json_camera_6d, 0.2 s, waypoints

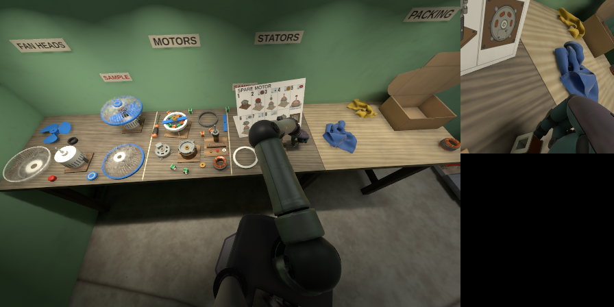R 402 -64 1028, 9 64 76, 87 -42 25, 11, tips 15 28 124, 16 64 125, 6 43 71, -10 40 64, -21 40 57. Base. Camera 873, 0 -52 -85
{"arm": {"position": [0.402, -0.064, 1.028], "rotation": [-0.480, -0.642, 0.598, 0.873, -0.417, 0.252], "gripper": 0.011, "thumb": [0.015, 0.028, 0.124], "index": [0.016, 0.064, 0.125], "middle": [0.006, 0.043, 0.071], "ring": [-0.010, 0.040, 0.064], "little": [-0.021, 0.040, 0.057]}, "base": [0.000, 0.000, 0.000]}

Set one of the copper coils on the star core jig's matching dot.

{"arm": {"position": [0.402, -0.077, 1.007], "rotation": [-0.480, -0.642, 0.598, 0.873, -0.417, 0.252], "gripper": 0.000, "thumb": [0.016, 0.040, 0.121], "index": [0.017, 0.053, 0.122], "middle": [0.006, 0.043, 0.068], "ring": [-0.010, 0.040, 0.061], "little": [-0.021, 0.040, 0.055]}, "base": [0.000, 0.000, 0.000]}
